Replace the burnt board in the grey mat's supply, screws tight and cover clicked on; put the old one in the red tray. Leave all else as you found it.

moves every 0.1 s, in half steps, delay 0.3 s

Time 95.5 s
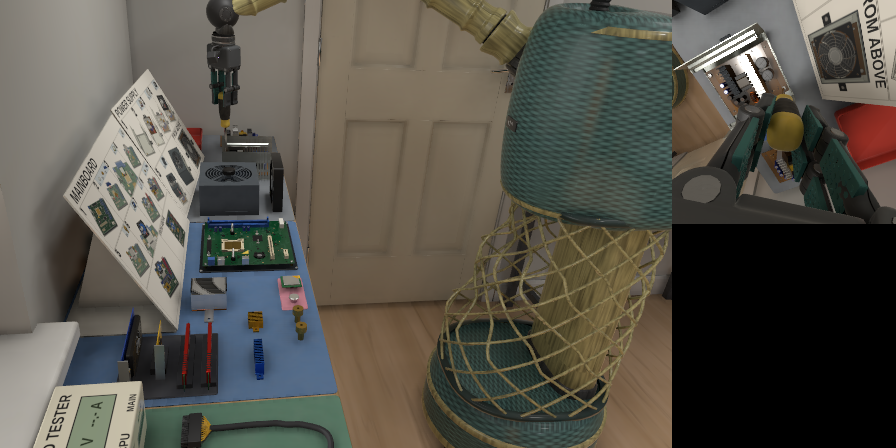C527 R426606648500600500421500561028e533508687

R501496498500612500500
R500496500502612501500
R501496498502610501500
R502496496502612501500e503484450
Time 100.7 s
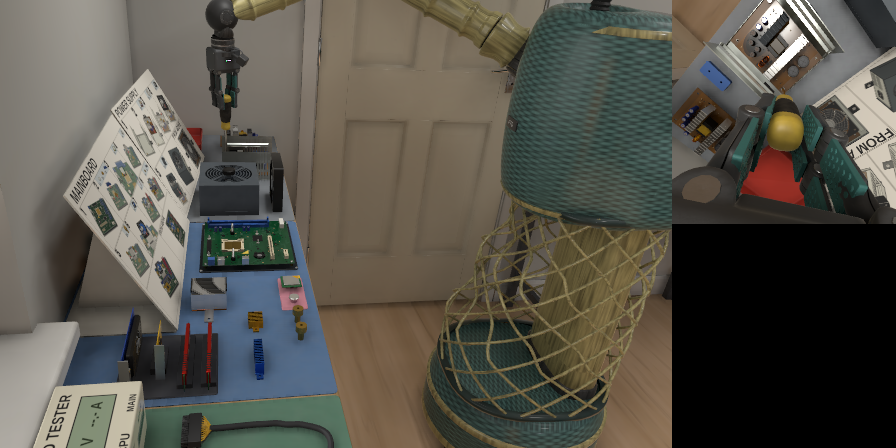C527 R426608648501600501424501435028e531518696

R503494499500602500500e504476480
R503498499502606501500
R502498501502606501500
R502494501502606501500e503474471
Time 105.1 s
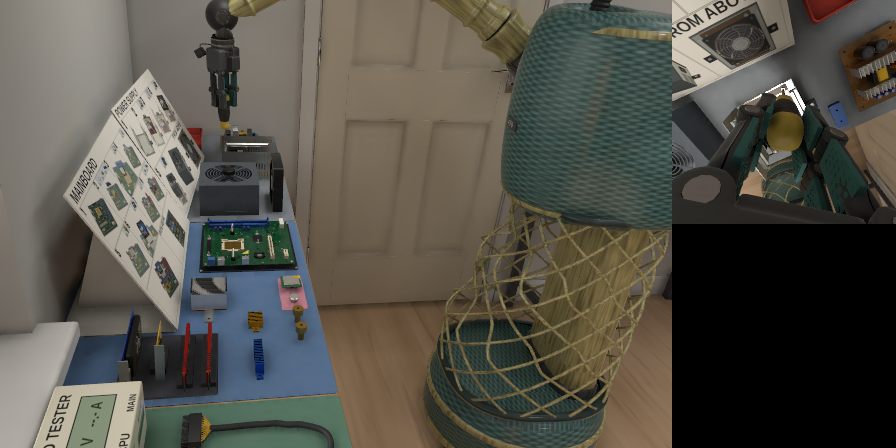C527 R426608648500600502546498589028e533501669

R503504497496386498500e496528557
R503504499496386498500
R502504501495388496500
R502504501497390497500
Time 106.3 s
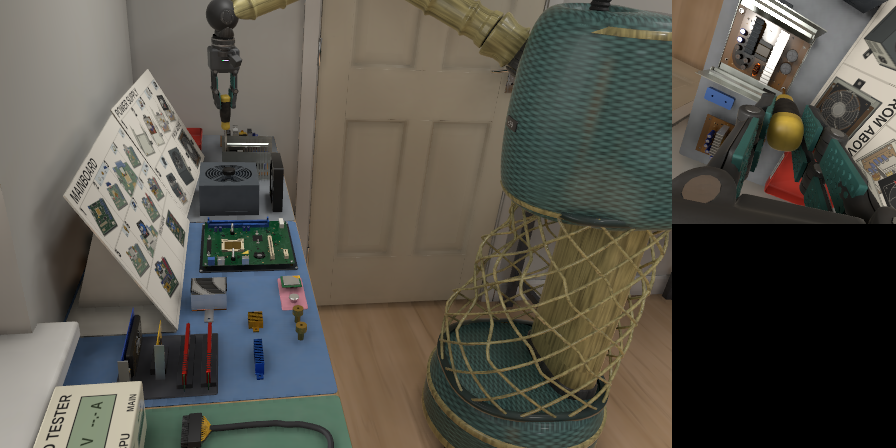C527 R426608648500600501411501455028e531516695

hold
R501494498
R499486497499508502500
R501484498499546502500
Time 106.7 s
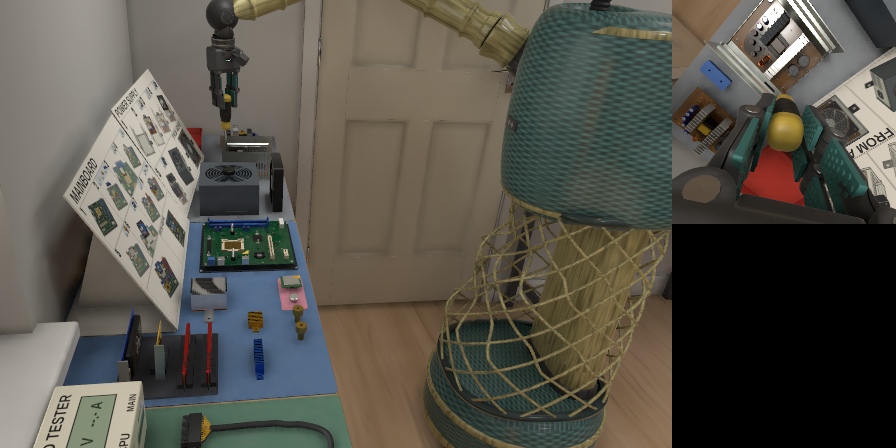C527 R426608648500600501424501435028e531518698

R503490499500586500500e502480484
R501494498500604500500e503476477
R500498500502606501500
R502496501502606501500e503472471
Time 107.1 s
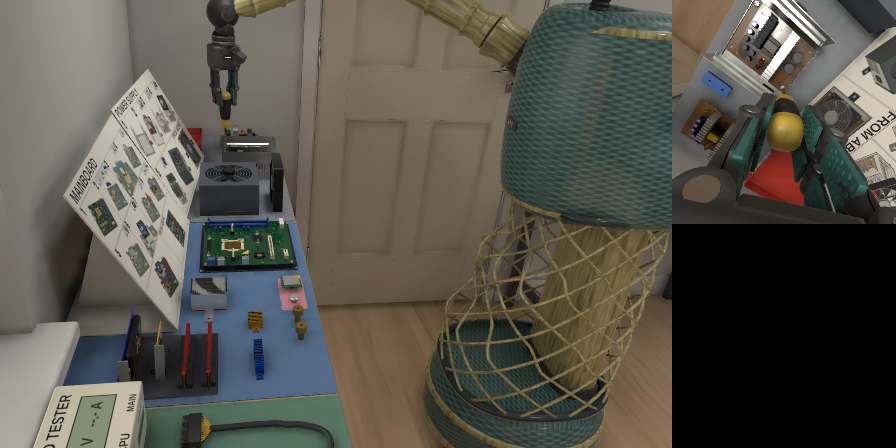C527 R426606648500600500411500455028e532516697

R503496499500608500500
R500496500500610500500
R500496500503612499500e504476465
R501496498502612501500
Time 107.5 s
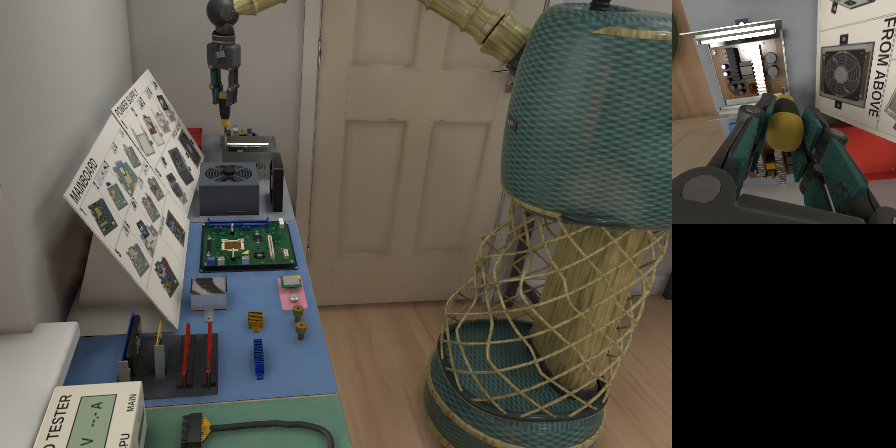C527 R426606648500600500406500533028e532510691

R501496498502612501500
R500496500500612500500
R500496500500612500500
R500496500502612501500e503480456
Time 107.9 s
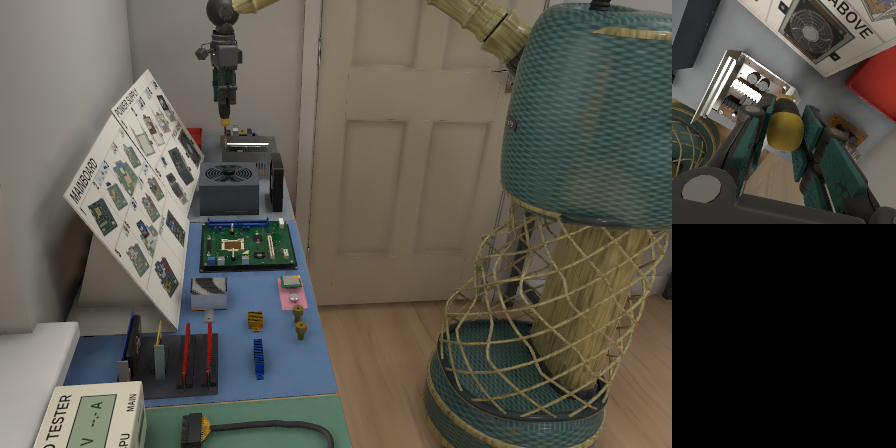C527 R426605648500600500463500593028e533505684

R499496502502612501500
R501498503502612501500
R501496503502610501500
R502496501502612501500
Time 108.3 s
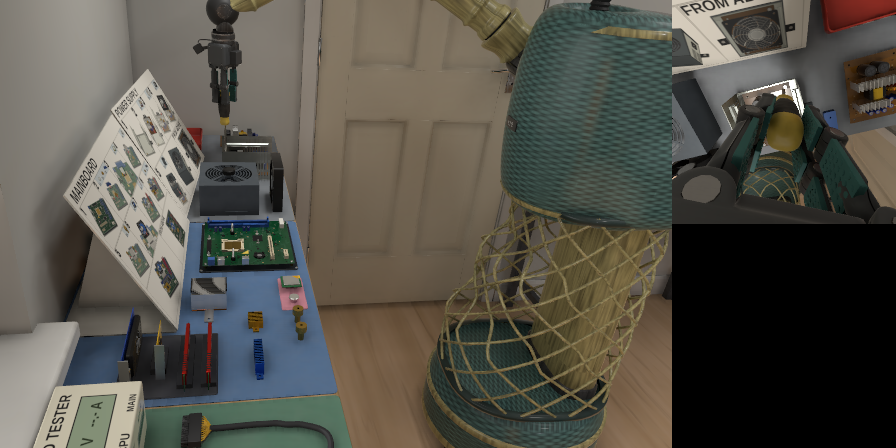C527 R426605648500600500546500589028e534500674

R502494501502612501500e505488450
R504496500502612501500
R504496500499614502500
R503496499499612502500
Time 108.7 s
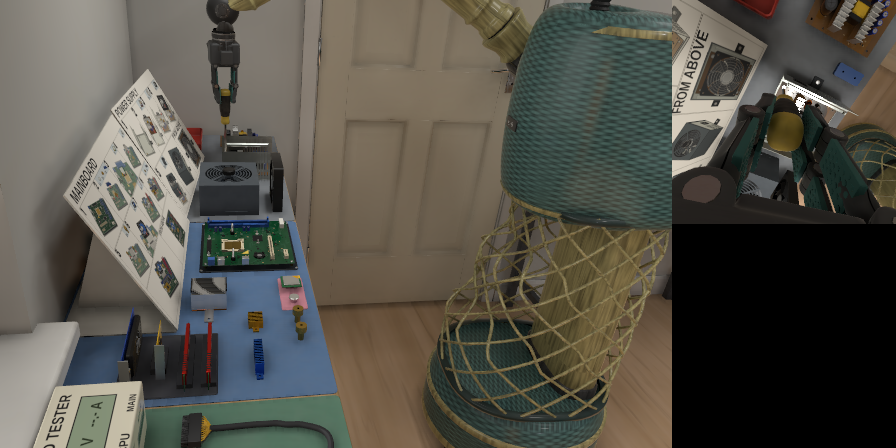C527 R426605649500600500597500524028e535496662

R503496497502610501500
R503498497502578501500
R501500498502532501500
R502500501500508500500
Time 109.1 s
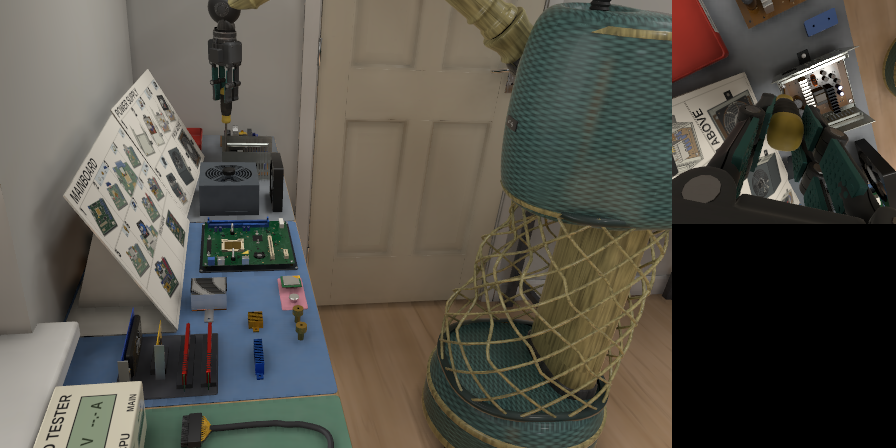C527 R427604649500600500582500443028e536495650

hold
hold
R501506498
R500516500
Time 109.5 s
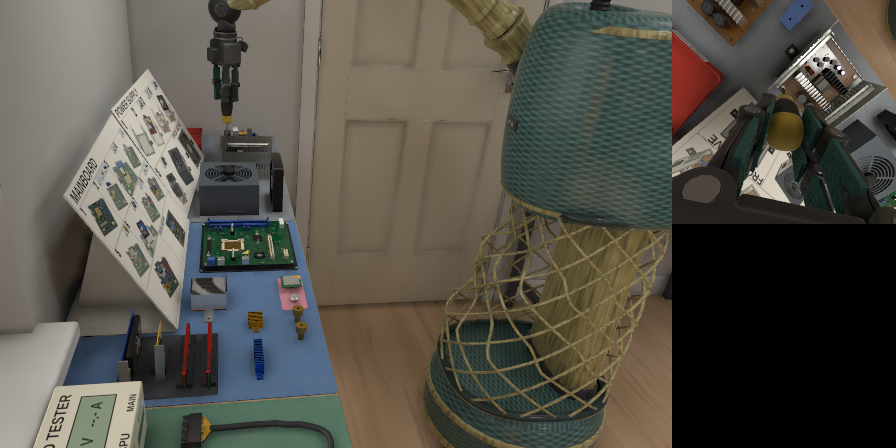C527 R427604649500600500564501424028e536495643

R500520500
R500514500
R502508501
R502504501500498500500
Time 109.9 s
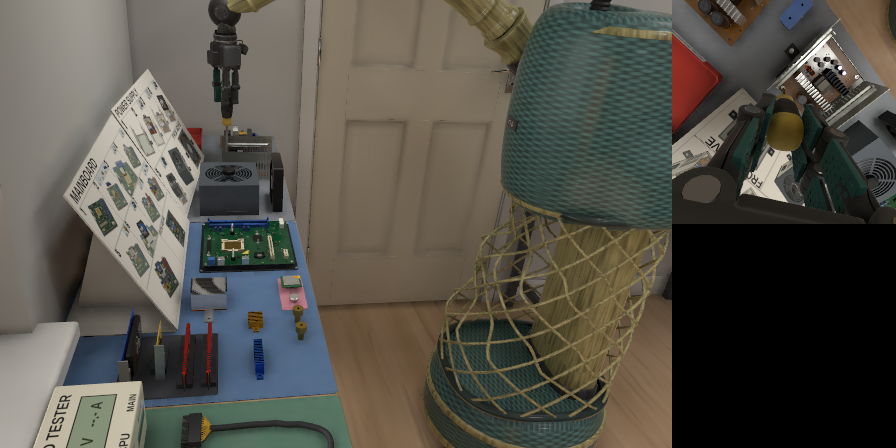C527 R427607649500600500565500424028e535496643

R500504500500466500500e498502527
R500504500501420498500
R498504504499394497500
R497504503498388499500
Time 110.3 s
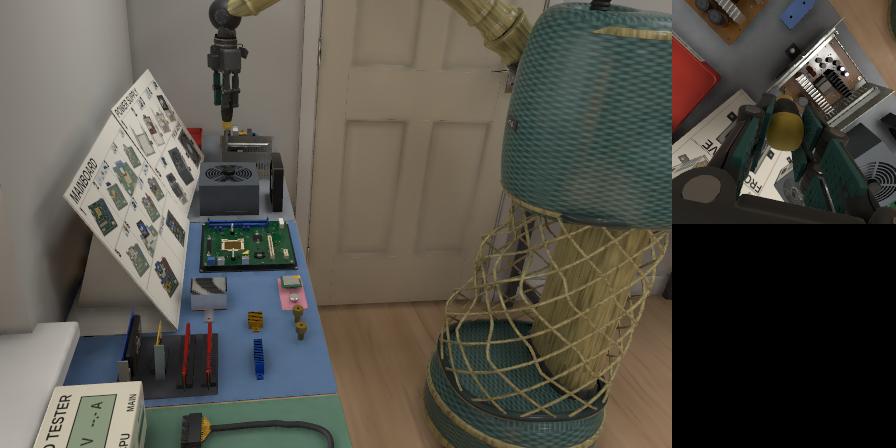C527 R427608649499600500568501426028e535497644

R496504500498386499500
R496504498498386499500e494512567
R496504498498386499500
R496504498498386499500
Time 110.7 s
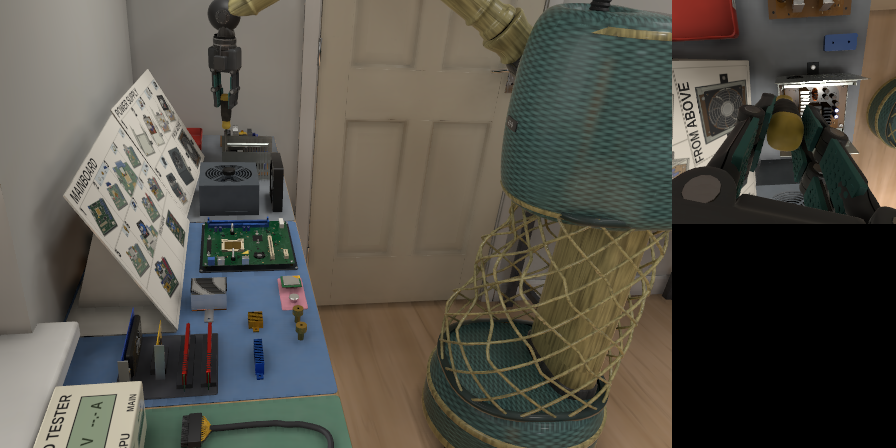C527 R427608649500600501600500495028e534497655

R497504497498386499500
R500504496498386499500e495520559
R502504496496386498500
R502504496496388498500
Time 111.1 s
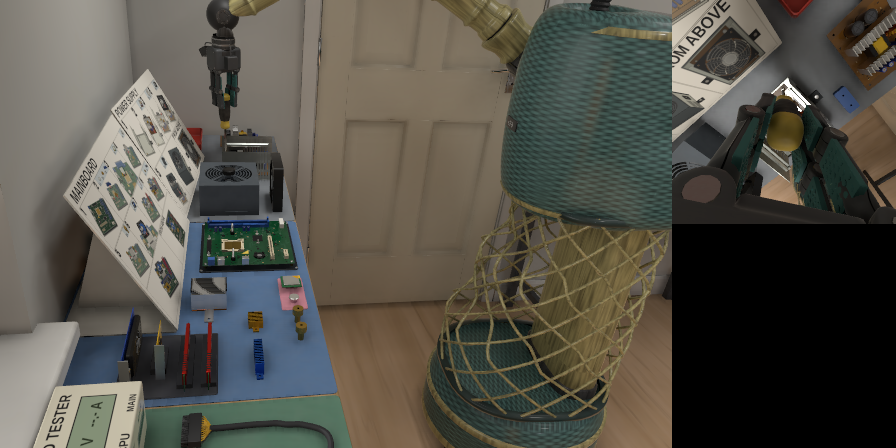C527 R426608649500600501569499572028e533499667

R502504496496386498500
R502506496497386497500e497530550
R503506497497386497500
R503506499496386498500
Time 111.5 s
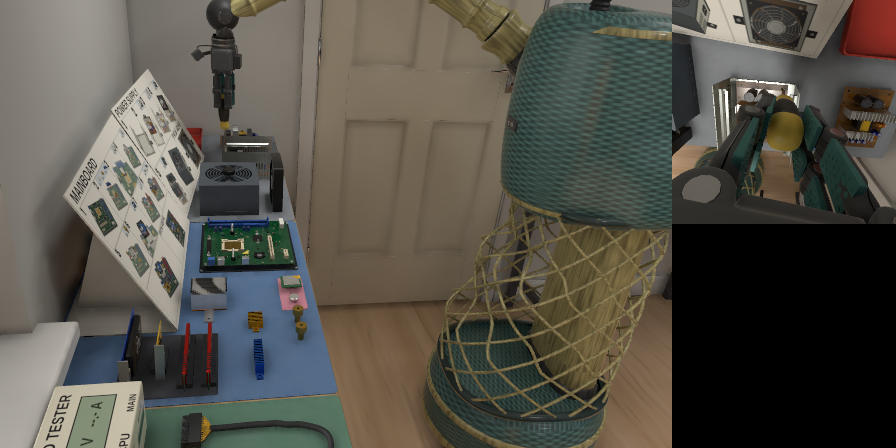C527 R426608648499600501491499600028e533503677

R502506501497388497500e496536548
R502506501497390497500
R500506500497392497500
R500506500498392499500
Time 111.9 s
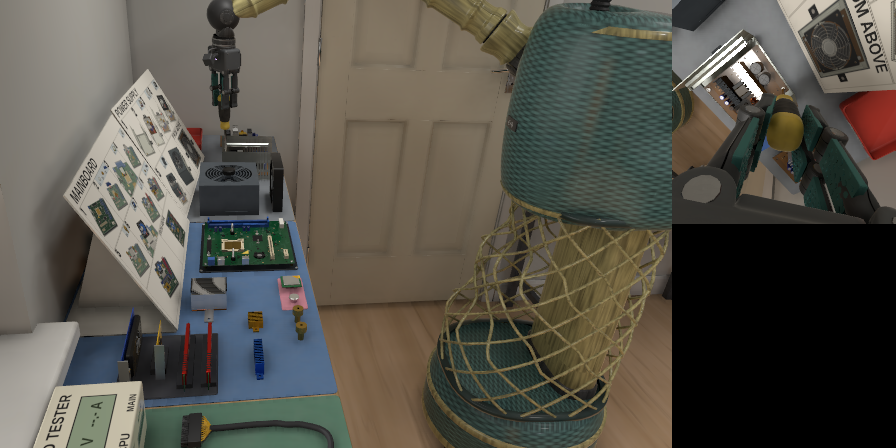C527 R426608648499600501418499558028e532508686

R501506498498392499500e496532531
R501506498498392499500
R498506499498414499500
R498506499498456499500
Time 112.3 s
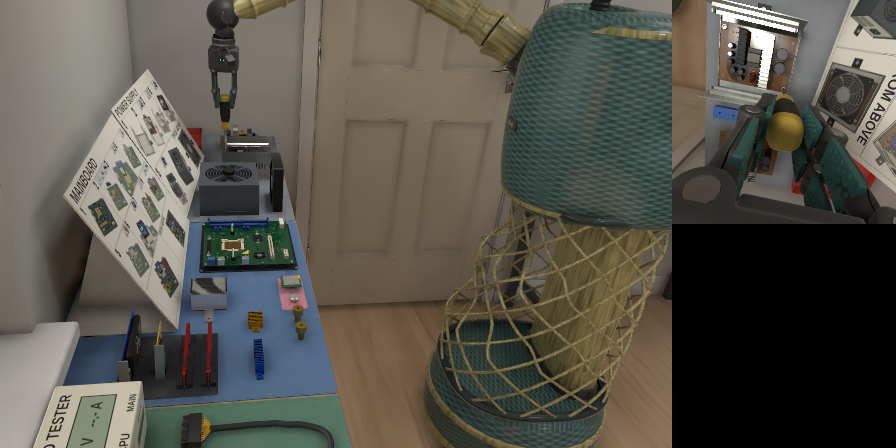C527 R426608648500600501402500480028e531514694

R501506498499486502500
R501506498
hold
R498500499
